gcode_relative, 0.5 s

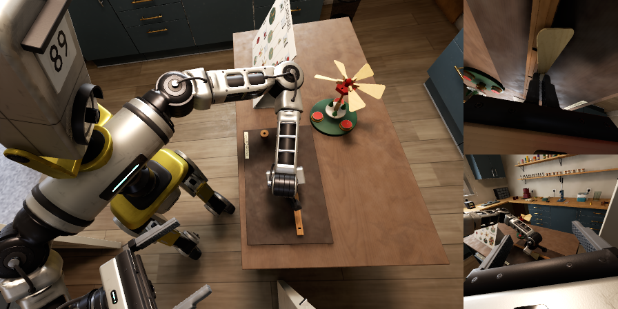R 332 -23 412, 32 94 -7, 94 -31 14, 110. L 327 330 43, -21 49 -85, -76 -63 -17, 7. Base. Camera 440 45 793, -37 27 -89, 78 61 -14

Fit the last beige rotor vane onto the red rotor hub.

T2 G91 G1 X1.5 Y26.8 Z44.7 A-3.2 B-2.6 C-6.4 S0.0
